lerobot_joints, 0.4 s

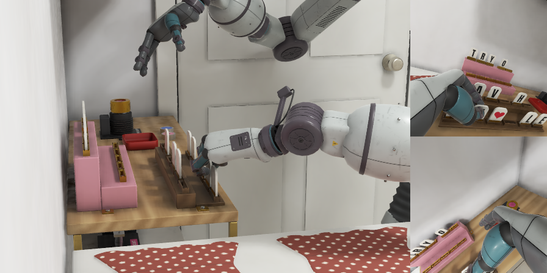R joints 44 44 -29 120 44 -81 107, 676 -154 261, 20 73 -65, 70 -57 -43, 119, tips 21 -14 152, 30 130 154, 6 130 155. L joints 7 36 -11 114 50 -34 43, 595 181 69, 21 -77 -60, -97 -22 -7, 1, tips 21 -46 153, 29 -66 155, 5 -68 155. Torso joints 538. Base. Camera 791 1537 482, -13 -96 -25, -99 14 -1
{"right_j1.pos": 44.3, "right_j2.pos": 43.5, "right_j3.pos": -28.6, "right_j4.pos": 120.4, "right_j5.pos": 44.1, "right_j6.pos": -81.2, "right_j7.pos": 107.2, "right_grip.pos": 100, "right_thumb_x.pos": 21.3, "right_thumb_y.pos": -13.6, "right_thumb_z.pos": 151.9, "right_index_x.pos": 29.9, "right_index_y.pos": 129.6, "right_index_z.pos": 153.6, "right_middle_x.pos": 5.7, "right_middle_y.pos": 130.3, "right_middle_z.pos": 154.5, "left_j1.pos": 6.7, "left_j2.pos": 35.7, "left_j3.pos": -10.6, "left_j4.pos": 113.7, "left_j5.pos": 50.5, "left_j6.pos": -34.3, "left_j7.pos": 43.2, "left_grip.pos": 0, "left_thumb_x.pos": 21.4, "left_thumb_y.pos": -46.3, "left_thumb_z.pos": 152.9, "left_index_x.pos": 29.4, "left_index_y.pos": -66.3, "left_index_z.pos": 154.5, "left_middle_x.pos": 5.3, "left_middle_y.pos": -68.2, "left_middle_z.pos": 154.6, "t1.pos": 537.8, "forward.pos": 0.0, "left.pos": 0.0, "turn_left.pos": 0.0}

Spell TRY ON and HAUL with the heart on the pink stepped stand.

{"right_j1.pos": 44.3, "right_j2.pos": 43.5, "right_j3.pos": -28.6, "right_j4.pos": 120.4, "right_j5.pos": 44.1, "right_j6.pos": -81.2, "right_j7.pos": 107.2, "right_grip.pos": 100, "right_thumb_x.pos": 21.2, "right_thumb_y.pos": -13.5, "right_thumb_z.pos": 151.9, "right_index_x.pos": 30.0, "right_index_y.pos": 129.5, "right_index_z.pos": 153.6, "right_middle_x.pos": 5.7, "right_middle_y.pos": 130.2, "right_middle_z.pos": 154.5, "left_j1.pos": 8.4, "left_j2.pos": 36.4, "left_j3.pos": -7.7, "left_j4.pos": 119.7, "left_j5.pos": 48.5, "left_j6.pos": -41.3, "left_j7.pos": 48.9, "left_grip.pos": 0, "left_thumb_x.pos": 22.6, "left_thumb_y.pos": -59.8, "left_thumb_z.pos": 148.5, "left_index_x.pos": 29.0, "left_index_y.pos": -57.3, "left_index_z.pos": 151.6, "left_middle_x.pos": 6.5, "left_middle_y.pos": -63.2, "left_middle_z.pos": 152.7, "t1.pos": 537.9, "forward.pos": 0.0, "left.pos": 0.0, "turn_left.pos": 0.0}
